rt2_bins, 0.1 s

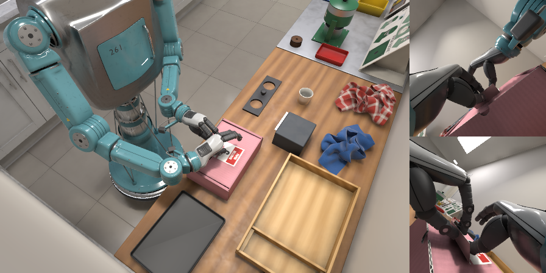R 560 8 117, 25 75 -61, 28 55 79, 57, tips 16 13 124, 21 84 125, 4 84 125. L 508 -9 105, 84 0 -54, -54 -4 -84, 0, tips 16 -39 124, 21 -52 125, 4 -52 125. Base. Camera 827 -438 909, -36 43 -82, 78 63 -1

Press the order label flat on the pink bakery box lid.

0 128 128 128 128 128 128 69 128 128 128 128 128 128 128 128 128 126 128 129 128 128 128 250 128 129 128 128 126 128 128 126 128 128 128 128
